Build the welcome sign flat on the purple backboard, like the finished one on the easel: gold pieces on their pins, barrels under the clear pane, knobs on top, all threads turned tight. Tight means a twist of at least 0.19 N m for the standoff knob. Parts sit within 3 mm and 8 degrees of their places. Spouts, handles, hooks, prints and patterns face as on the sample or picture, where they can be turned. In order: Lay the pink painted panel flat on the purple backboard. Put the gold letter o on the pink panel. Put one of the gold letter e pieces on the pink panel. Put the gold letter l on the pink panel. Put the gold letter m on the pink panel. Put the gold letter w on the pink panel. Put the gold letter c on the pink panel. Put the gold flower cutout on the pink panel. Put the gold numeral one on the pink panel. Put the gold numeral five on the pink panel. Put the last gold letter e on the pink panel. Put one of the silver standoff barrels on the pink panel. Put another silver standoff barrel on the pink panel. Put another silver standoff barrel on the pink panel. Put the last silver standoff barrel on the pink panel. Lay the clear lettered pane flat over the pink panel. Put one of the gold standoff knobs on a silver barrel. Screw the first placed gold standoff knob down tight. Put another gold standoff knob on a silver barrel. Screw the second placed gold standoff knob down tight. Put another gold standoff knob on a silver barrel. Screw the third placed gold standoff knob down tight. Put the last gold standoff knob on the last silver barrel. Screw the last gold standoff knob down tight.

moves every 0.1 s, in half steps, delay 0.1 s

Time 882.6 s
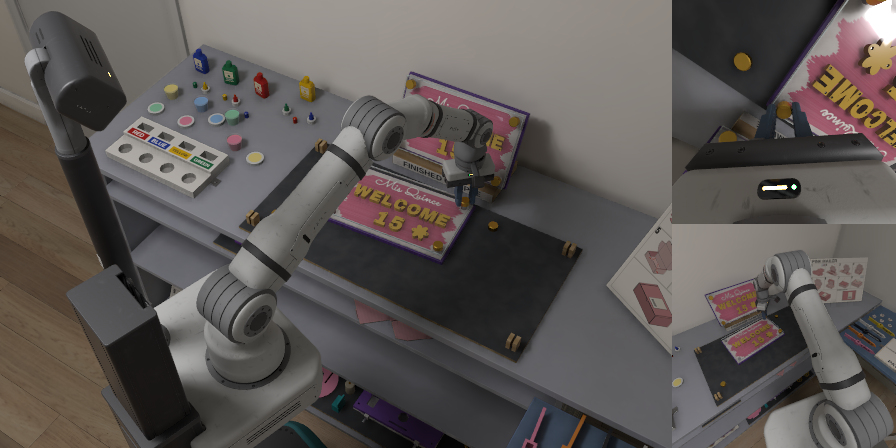C548 R562858589500600501400500492022e507749534

R500500500500620500500
R500500500500620500500
R500500500500618500500
R500500500500618500500
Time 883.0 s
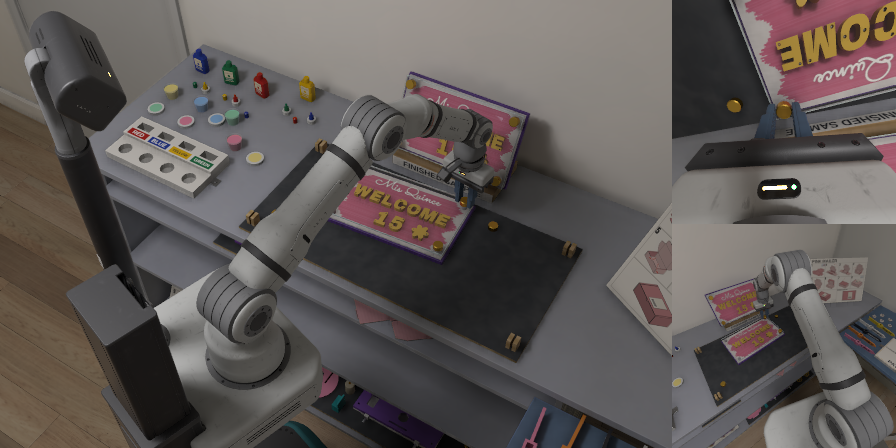C548 R562858589500600501432499573022e507749534

R500500500500618500500
R500500500499620501500
R500500500499620501500
R500500500500618500500
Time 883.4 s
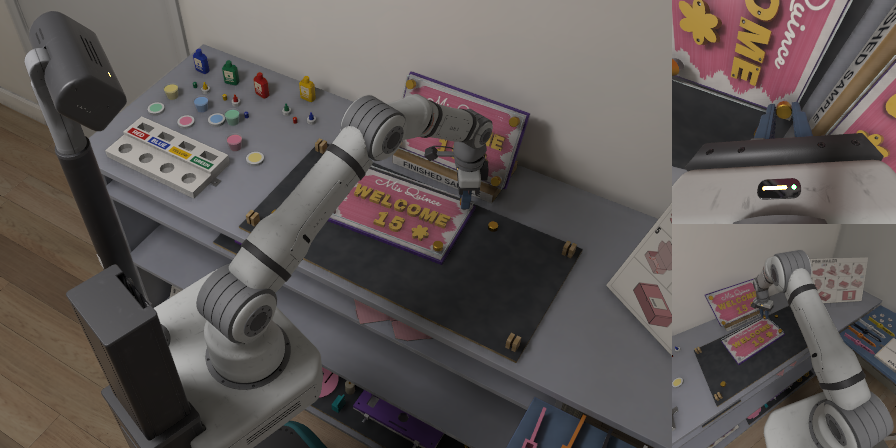C548 R562859589500600501515499599022e507749534

R500500500500618500500
R500500500500620500500
R500500500500620500500
R500500500500618500500
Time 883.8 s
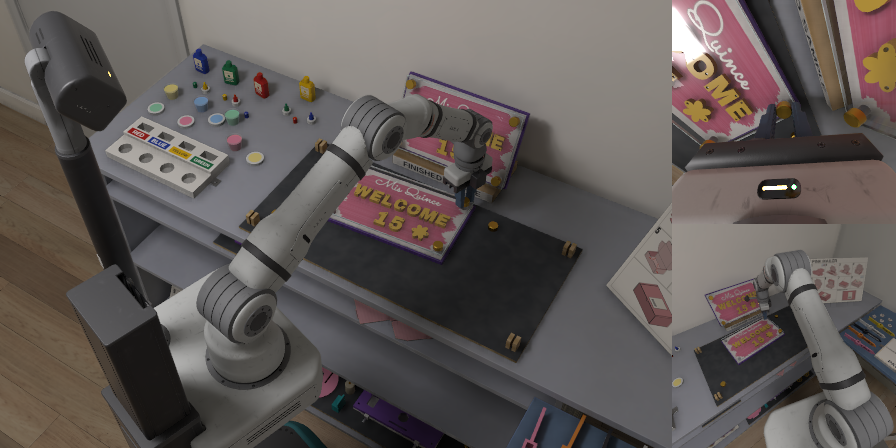C548 R562859589500600501581500559022e507749534

R500500500500618500500
R500500500499620501500
R500500500499612501500
R500500500500568500500
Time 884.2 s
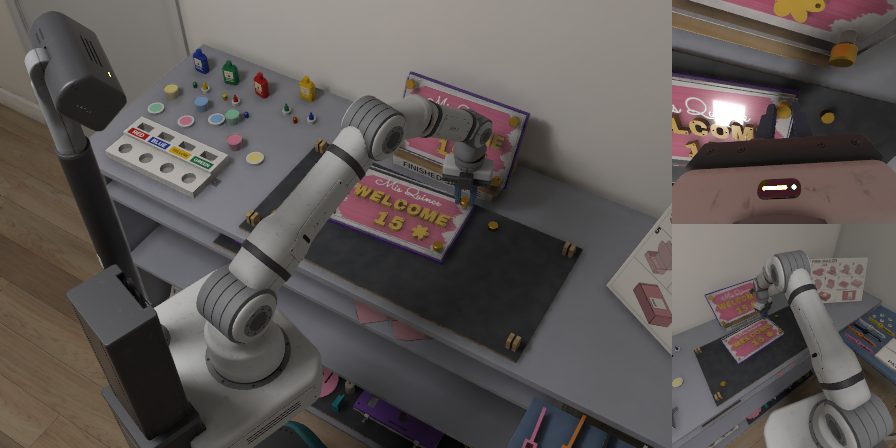C548 R562859589500600500593500464022e507749534

R500500500500524500500
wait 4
R500502500
hold
hold
R500502500500450500510
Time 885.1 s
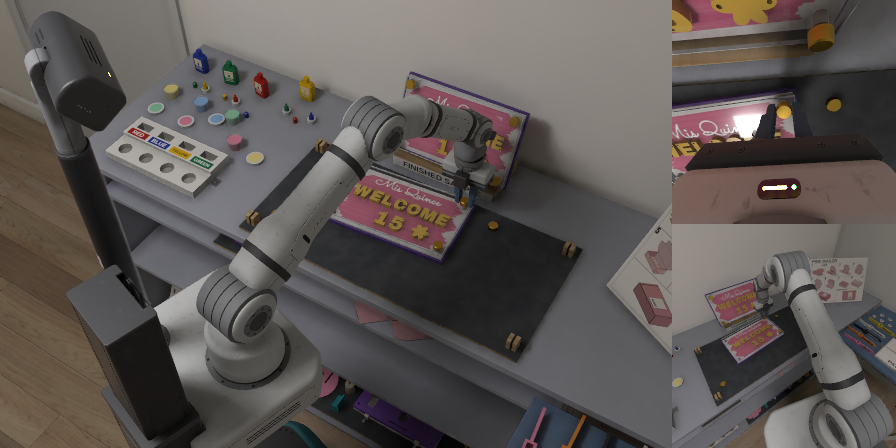C548 R562859589500600500584500446022e507749534

R500502500500400500508
R499502499500384500500
R499500499500382500500
R500498500500382500500
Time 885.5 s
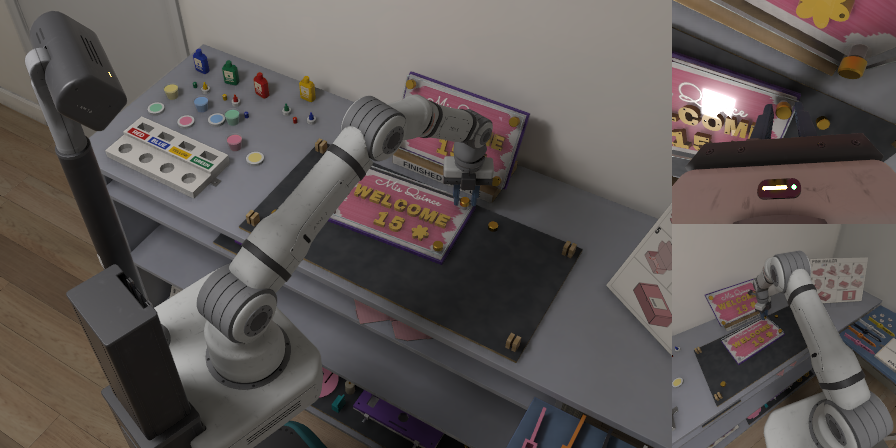C548 R562859589500600500600500501030e507749534

R500498500500382500500
R500500500501382501500
R500500500501382501500
R500500500500382500500
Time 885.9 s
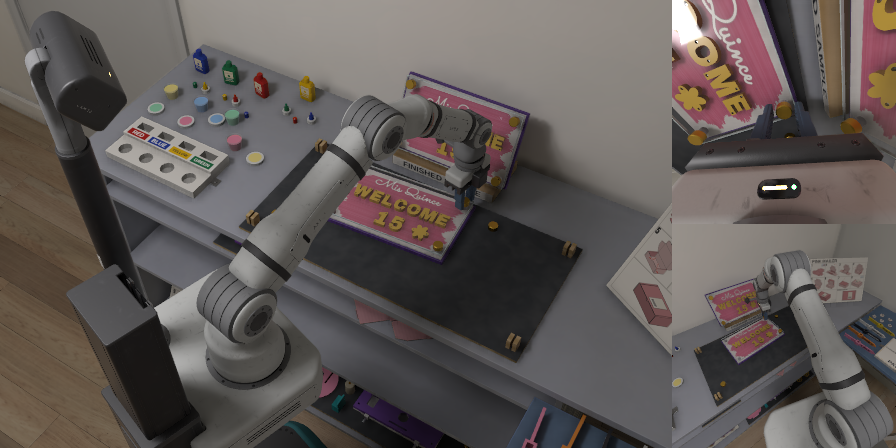C548 R562859589500600500570500571030e507749534

R500498500500382500500
R499498499500382500500
R500500497500382500500
R500500500500382500500
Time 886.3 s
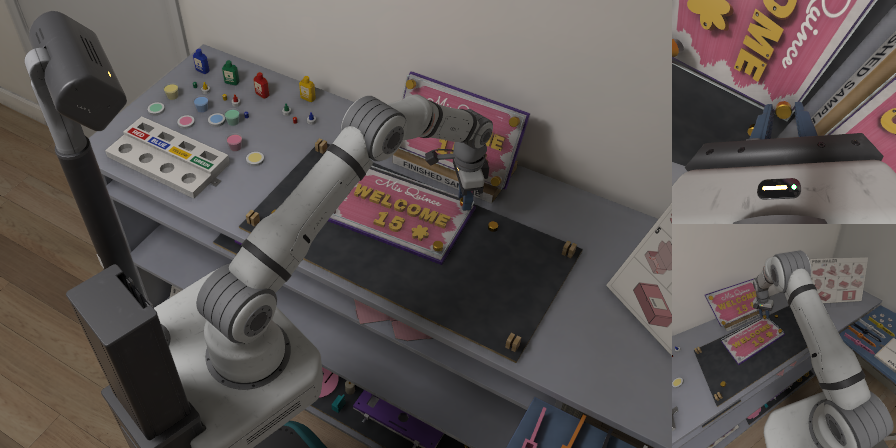C548 R562859589500600501478499597030e508749534

R500500500500382500500
R500500500500382500500
R500500500500382500500
R500498500500382500500
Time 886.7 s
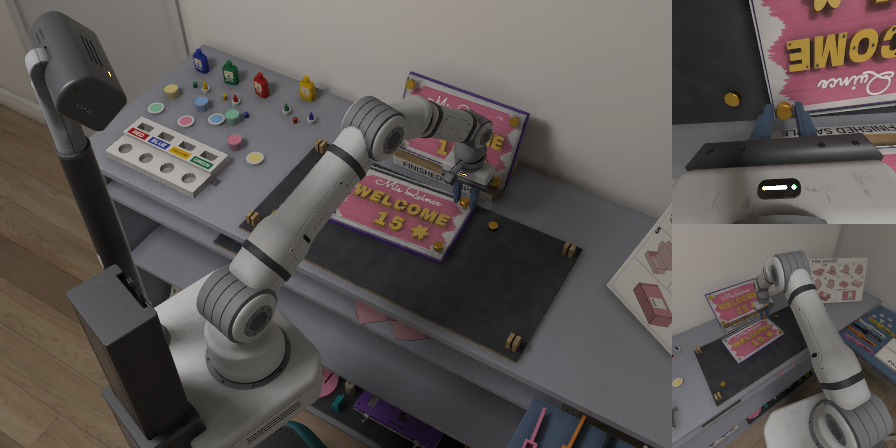C548 R562859589500600501410499544030e508749534

R500498500500382500500
R500500500501382499500
R499500499501382499500
R499500499500382500500
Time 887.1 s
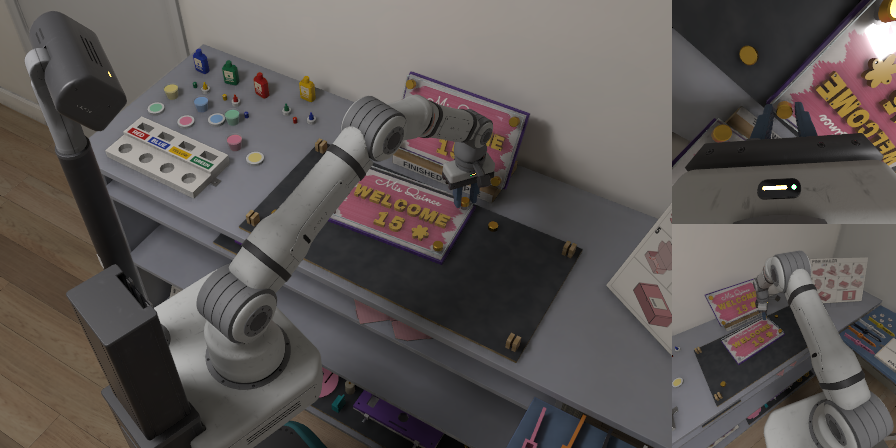C548 R562859589500600501410500457030e508749534

R500498500500382500500
R500500500500382500500
R500500500500382500500
R500500500500382500500
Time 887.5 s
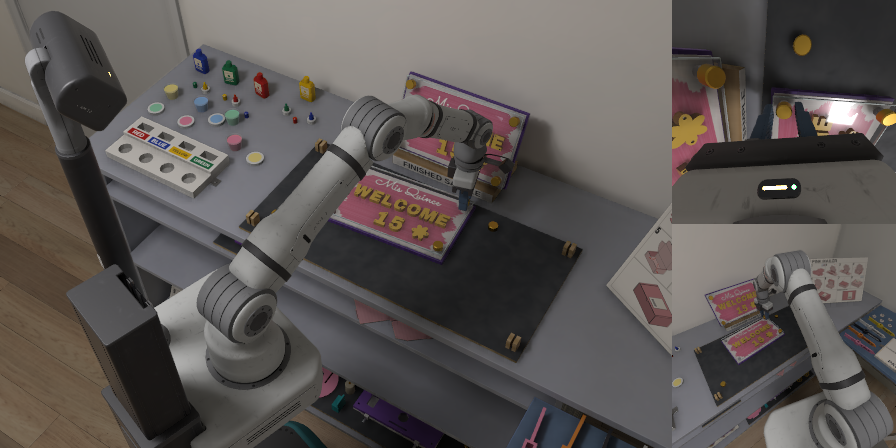C548 R562859589500600501466501406030e508749534

R500498500500390500470
R500498500500426500500
R500500500500476500500
R500500500500540500500
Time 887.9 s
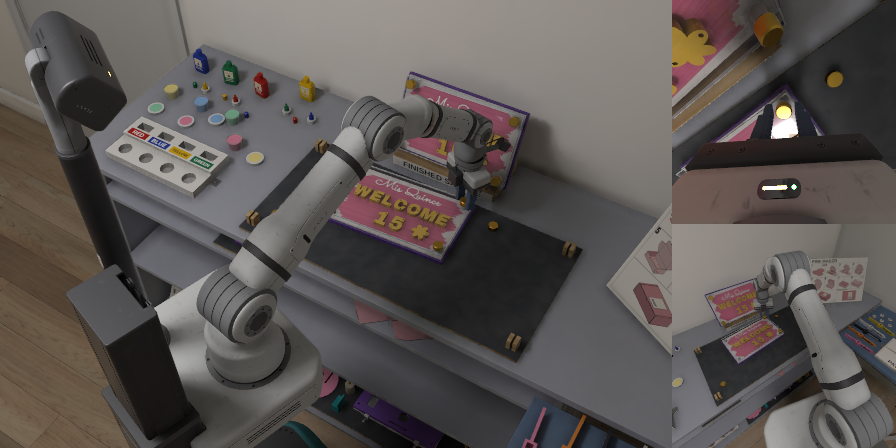C548 R562859589500600500549500413028e508749534

R499500499500592500500
R499500499500616500500
R500500500500620500500
R500500500500620500500
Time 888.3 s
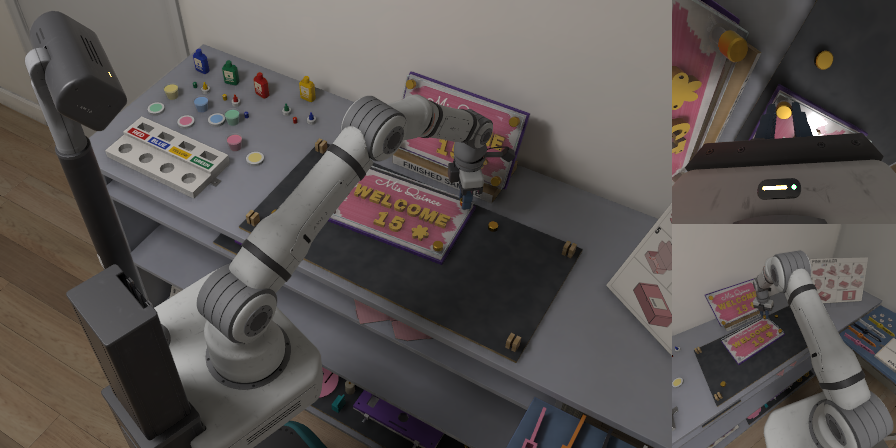C548 R562859589500600500497500400022e508749534

R500500500500618500500
R500500500500618500500
R500500500500620500500
R500500500500620500500
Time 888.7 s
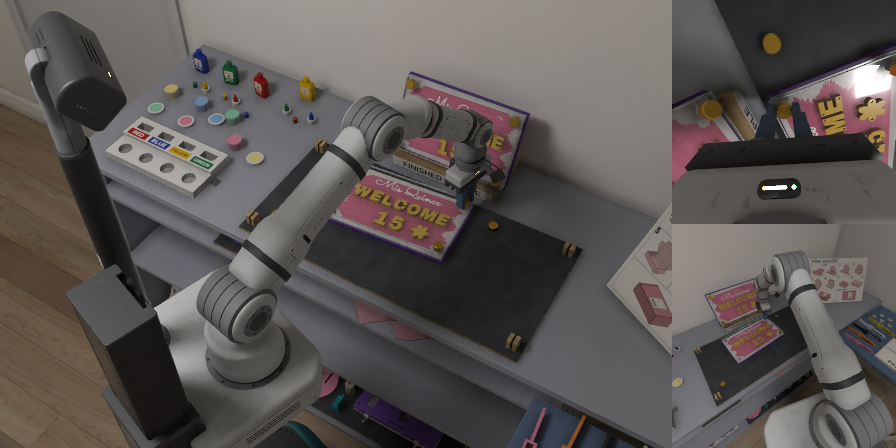C548 R562859589500600501420500440022e508749534

R500500500500618500500
R500500500500618500500
R500500500500618500500
R500500500500620500500
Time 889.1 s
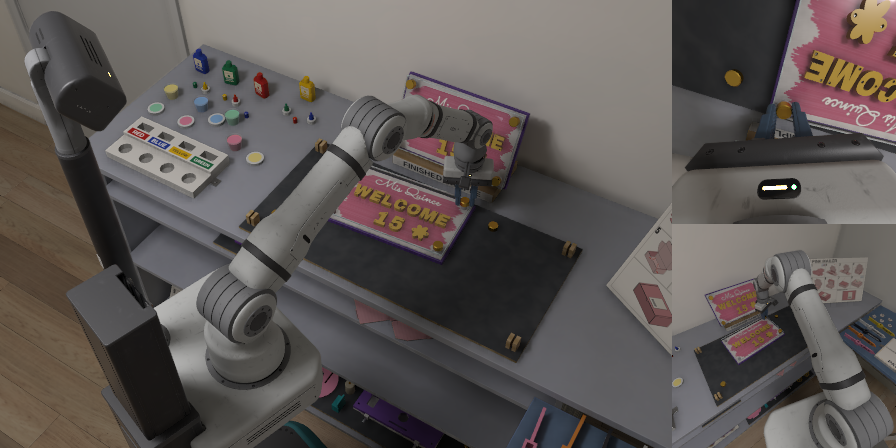C548 R562859589500600501403500525022e508749534

R500500500500620500500
R500500500500618500500
R500500500500618500500
R500500500500620500500
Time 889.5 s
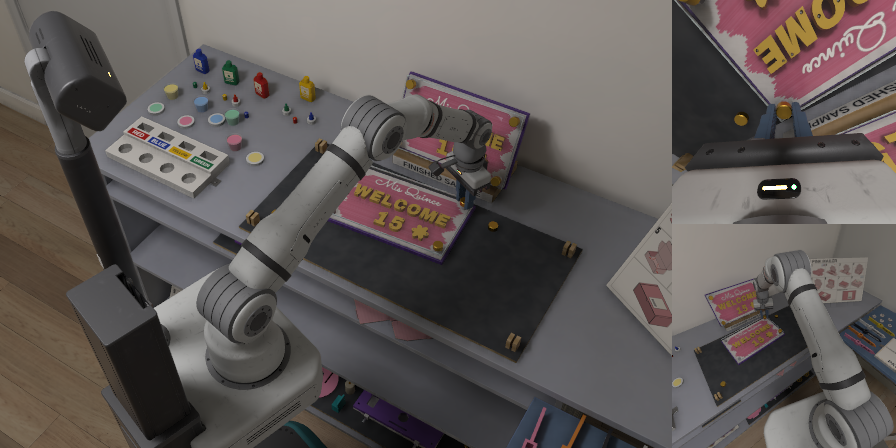C548 R562859589500600501460499591022e507749534

R500500500500620500500
R500500500500618500500
R500500500500618500500
R500500500500620500500
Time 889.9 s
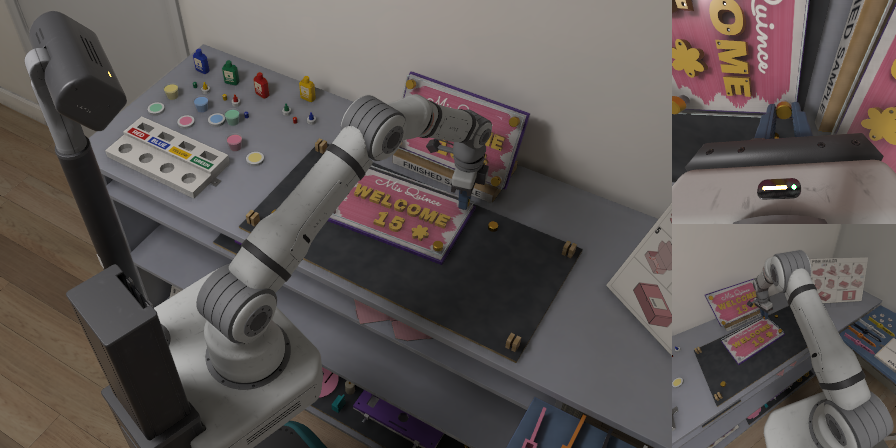C548 R562859589500600501546499589022e507749534

R500500500500620500500
R500500500500618500500
R500500500501618501500
R500500500501620501500
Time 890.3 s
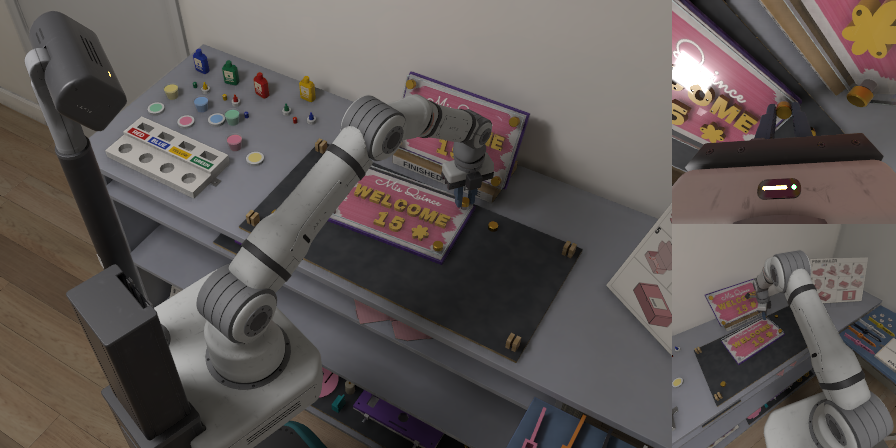C548 R562859589500600500598500519022e507749535

R499500499500612500500
R499500499500568500500
R499500499500524500500
hold
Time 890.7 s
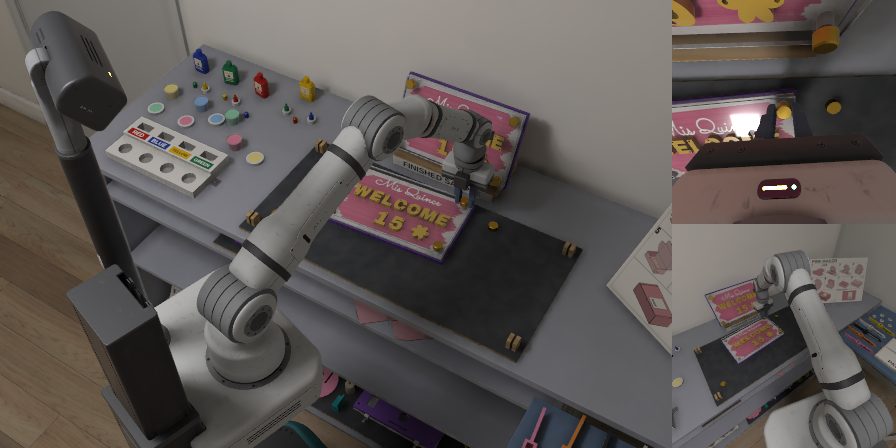C548 R562859589500600501586500450022e507749534

hold
R499500499500450500510
R499500499500402500508
R499500499500384500500
